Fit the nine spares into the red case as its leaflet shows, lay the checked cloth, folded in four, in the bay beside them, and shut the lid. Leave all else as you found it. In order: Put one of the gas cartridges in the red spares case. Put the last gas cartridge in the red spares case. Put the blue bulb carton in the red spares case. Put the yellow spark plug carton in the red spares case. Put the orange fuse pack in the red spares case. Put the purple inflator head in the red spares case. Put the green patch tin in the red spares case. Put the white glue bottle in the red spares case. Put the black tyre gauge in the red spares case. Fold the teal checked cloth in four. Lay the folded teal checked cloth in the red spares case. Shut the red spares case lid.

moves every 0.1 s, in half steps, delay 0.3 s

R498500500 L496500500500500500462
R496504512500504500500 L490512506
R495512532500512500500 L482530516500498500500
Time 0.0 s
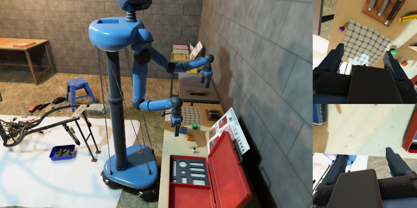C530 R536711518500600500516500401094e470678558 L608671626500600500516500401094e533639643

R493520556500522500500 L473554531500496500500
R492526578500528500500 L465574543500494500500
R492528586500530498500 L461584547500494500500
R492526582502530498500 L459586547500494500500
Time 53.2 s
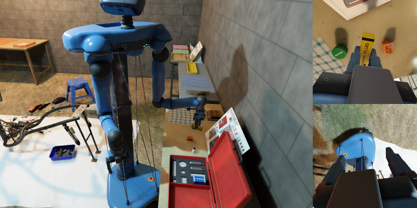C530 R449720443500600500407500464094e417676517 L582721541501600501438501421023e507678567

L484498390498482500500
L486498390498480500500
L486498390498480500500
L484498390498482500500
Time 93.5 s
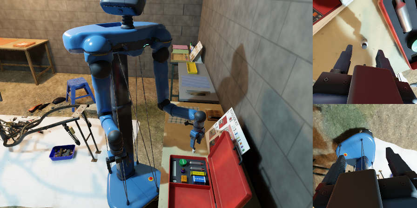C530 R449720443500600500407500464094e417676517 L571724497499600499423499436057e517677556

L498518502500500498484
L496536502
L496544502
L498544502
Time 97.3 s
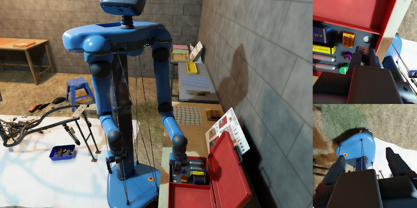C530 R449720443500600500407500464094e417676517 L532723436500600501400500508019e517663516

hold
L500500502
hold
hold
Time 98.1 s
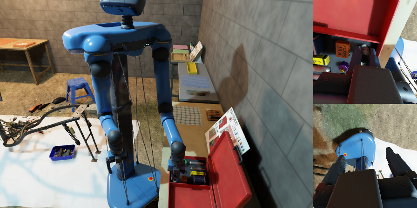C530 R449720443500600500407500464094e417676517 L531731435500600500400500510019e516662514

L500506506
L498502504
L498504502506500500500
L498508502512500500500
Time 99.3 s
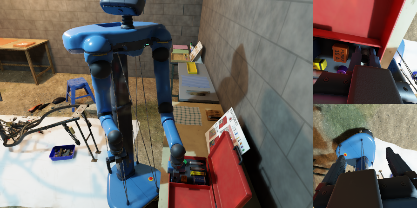C530 R449720443500600500407500464094e417676517 L531736435500600500400500510019e517661513

hold
hold
L498494502
L498474502
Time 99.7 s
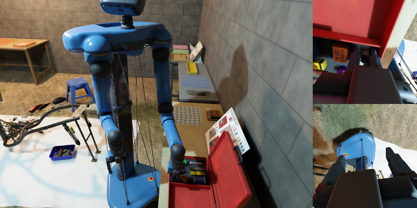C530 R449720443500600500407500464094e417676517 L531736435500600501401500510029e517661513

L500452506
L510440522500494500500
L525438543500488500500
L539460567500482500500
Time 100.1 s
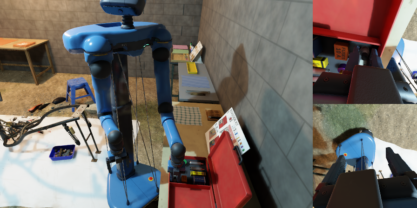C530 R449720443500600500407500464094e417676517 L531732435500600500400500510027e516661513

L550488585502478500529
L556500595502476500500
L556500595500474500500
L554500593500474500500
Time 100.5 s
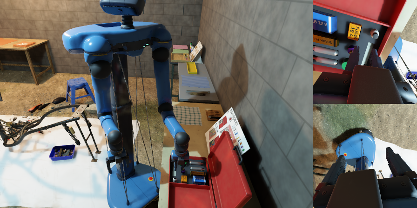C530 R449720443500600500407500464094e417676517 L539722448500600500400500497027e518669526

L554502593502476500500
L556502593502476500500
L556500593500476500500
L554500593500474498500
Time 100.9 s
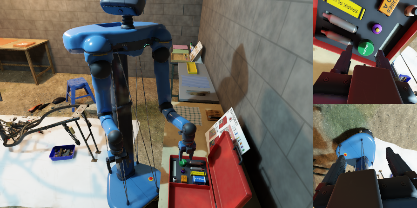C530 R449720443500600500407500464094e417676517 L552722469500600500402500478056e519674542

L554500593502474498500
L556500593502476500500
L556500593500476500500
L554500593500476498500
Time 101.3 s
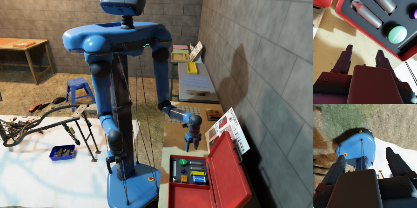C530 R449720443500600500407500464094e417676517 L562722486500600500407500462056e517677551

L556500593502476498500
L556500593502474500500
L556500593502474500500
L556500591502476498500
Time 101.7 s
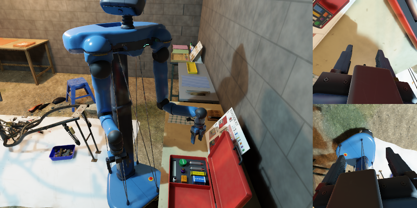C530 R449720443500600500407500464094e417676517 L575722506500600500416500446056e515678559

L556500591500476498500
L556500593500476500500
L556500593502476500500
L558500593502476498500
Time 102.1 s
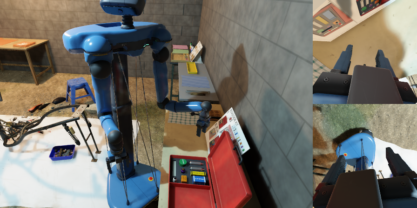C530 R449720443500600500407500464094e417676517 L587721526500600500428500431056e516678562

L558500593502474498500
L558500593502474500500
L556500593500476500500
L556498593500476498500
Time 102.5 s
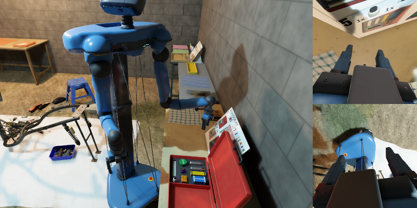C530 R449720443500600500407500464094e417676517 L600722547500600500442500418056e521677563

L556498593502476498500
L558500593502476500500
L558500593500474500500
L556498591500474498500
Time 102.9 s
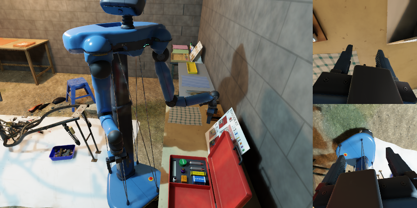C530 R449720443500600500407500464094e417676517 L612721567500600500459500409056e531675566

L556498591502476498500
L554498587502478500500
L546502577502480500500
L529514547500486498500
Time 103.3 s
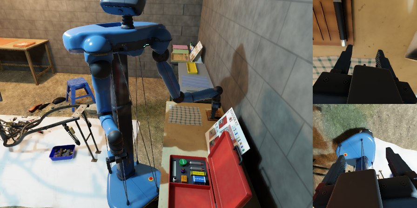C530 R449720443500600500407500464094e417676517 L625722587500600499477499403056e544671572

L510524518
L500518504
hold
hold
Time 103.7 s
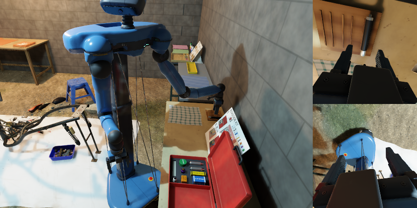C530 R449720443500600500407500464094e417676517 L634724600500600499490499401056e556664580

hold
L506516500500500500482
L514534498
L514542496
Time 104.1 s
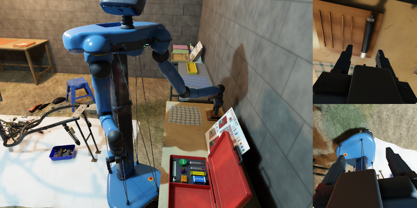C530 R449720443500600500407500464094e417676517 L634725600500600500489500401056e556664580

L510542498502498500500
L504534500
L500524500
L498514500
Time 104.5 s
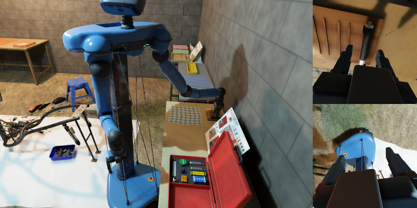C530 R449720443500600500407500464094e417676517 L636733600499600500490500401049e559661580

hold
hold
L498500502500500500471
hold
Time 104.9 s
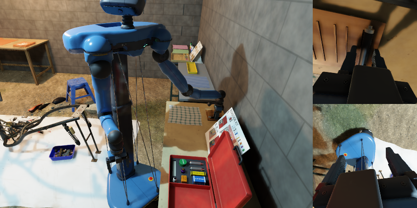C530 R449720443500600500407500464094e417676517 L637737599500600501490501400038e561660580

hold
hold
hold
hold
hold
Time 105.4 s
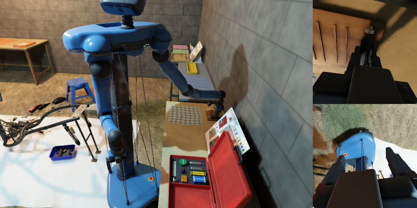C530 R449720443500600500407500464094e417676517 L637737600500600501490501400018e561660580

hold
L498474500
L496448498498502500500
L480436484498506500500
L461438467500512500500
L441460447500520500500
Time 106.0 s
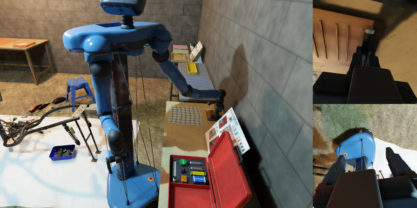C530 R449720443500600500407500464094e417676517 L637734599500600501490501400017e560660580

L427486432500526502500
L420500426500528502500
L420500424500528500500
L420500424498528500500
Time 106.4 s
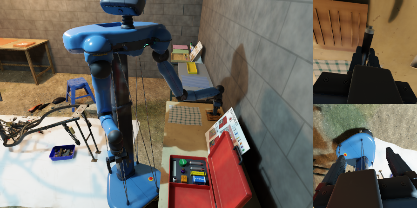C530 R449720443500600500407500464094e417676517 L625723588500600501476501403017e546670574

L422502424498528502500
L424502422498528502500
L426500420500528502500
L428500417500528500500
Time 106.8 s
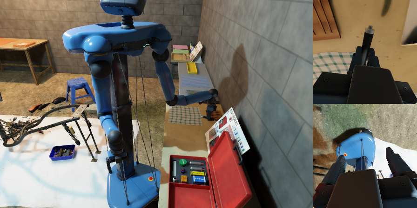C530 R449720443500600500407500464094e417676517 L610723574501600501459501409017e532675569

L432500415498528500500
L434500413498528502500
L438500413498528502500
L440500411498528500500
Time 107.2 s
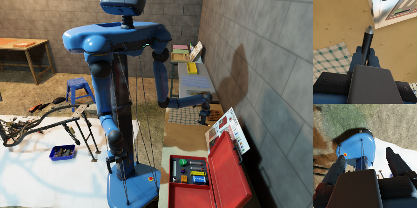C530 R449720443500600500407500464094e417676517 L593722553501600501438501421017e514678565

L440500409498528500500
L438500409498528502500
L440500409498528502500
L440500409498528500500
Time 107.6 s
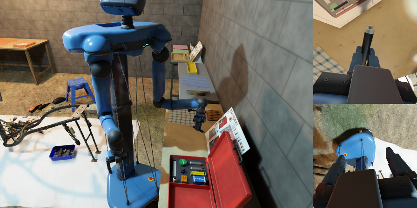C530 R449720443500600500407500464094e417676517 L582722536501600501425501434017e508678566

L440500409498528500500
L440500409498528500500
L440498407500528502500
L442498407500528502500
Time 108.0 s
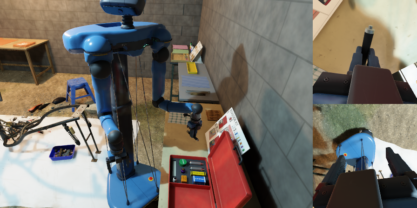C530 R449720443500600500407500464094e417676517 L568722516501600501413501452017e507678567

L442500409498528502500
L440500409498528500500
L440498407498528500500
L440498407498528502500
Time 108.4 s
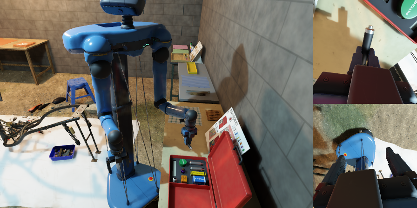C530 R449720443500600500407500464094e417676517 L556722496500600501404501471017e510678562

L440498409498528502500
L440500409498528500500
L444506415500526500500
L461528439500518500500
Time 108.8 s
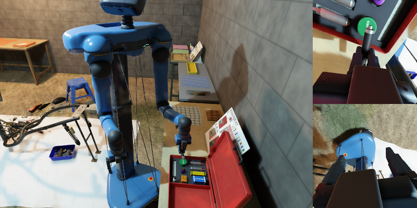C530 R449720443500600500407500464094e417676517 L541722473500600500400500495017e514676548

L477550466498510500500
L490550486
L496538498498502500500
L500520502
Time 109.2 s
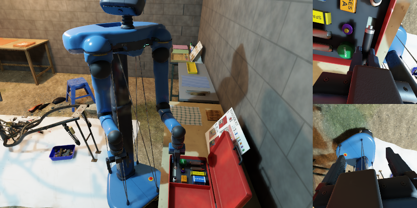C530 R449720443500600500407500464094e417676517 L533726460500600501400500508017e514674539

L500506502
hold
L498500502
hold
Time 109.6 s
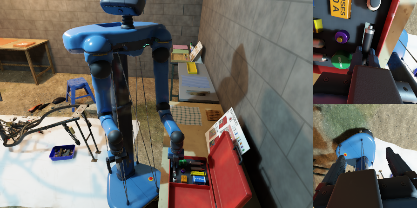C530 R449720443500600500407500464094e417676517 L532733459500600500400500510017e514674538

L496504500
L496508498
L498508500500500502500
L498508502
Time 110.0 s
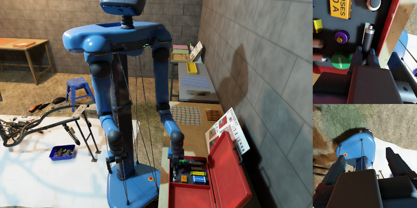C530 R449720443500600500407500464094e417676517 L532733459500600500400500510017e514674538

L498506502500500500500
L498504504
L498504504
L500506504
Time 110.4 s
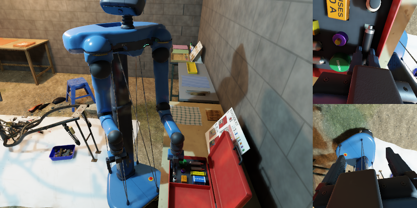C530 R449720443500600500407500464094e417676517 L532735458499600500400499510017e514674537

hold
L498502502
hold
hold
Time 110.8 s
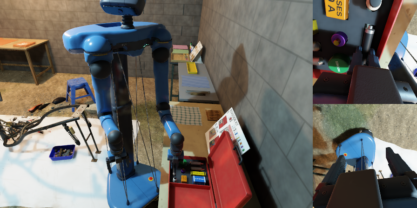C530 R449720443500600500407500464094e417676517 L532736459500600500400500510017e514674538

hold
R512500500500488500460 L498500502500500500510
R528500497500476500460 L498496502500500500507
R542500495500464500460 L498476502
R552500493500454500500 L502454502500502500500
